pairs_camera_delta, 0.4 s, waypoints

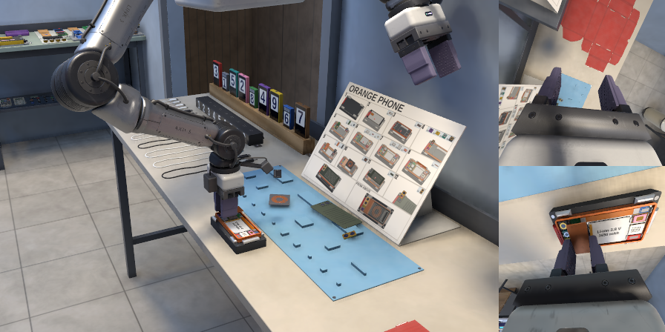R -55 99 1234, 0 91 41, 45 36 -81, 25. L 304 -156 854, 37 93 -5, -76 27 -59, 63. Base. Camera 645, 0 -91 -41

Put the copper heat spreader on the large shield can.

R: position x=+0 y=+6 z=+2 rotation rx=+0.0 ry=+0.3 rz=+0.2 grip=-3 | L: position x=+0 y=+0 z=+0 | base forward=+0 left=+0 turn_left=+0.0
